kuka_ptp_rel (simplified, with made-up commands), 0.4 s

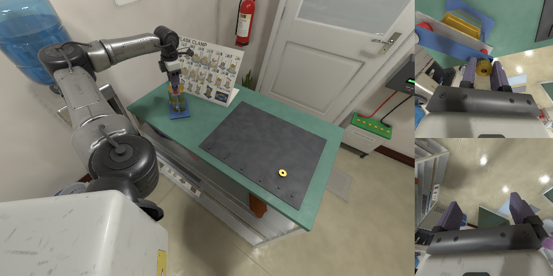R joints 100 62 -90 109 98 -97 47, 479 -336 299, 0 0 -100, 0 -100 0, 94. L joints 81 127 -86 94 -85 86 167, 98 757 231, 0 0 -100, 35 -94 0, 30. Torso joints 413. Base. Head 83 53. Camera 169 74 674, 7 60 -80, 99 -12 0

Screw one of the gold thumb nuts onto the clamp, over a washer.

R: PTP_REL {A1 0.30, A2 -0.04, A3 0.14, A4 -0.13, A5 0.24, A6 -0.35, A7 -0.05}
L: PTP_REL {A1 0.26, A2 0.02, A3 0.00, A4 0.01, A5 -0.04, A6 0.27, A7 -12.53}
L: GRIP(0.0)
SET_torso({t1 -3.1})
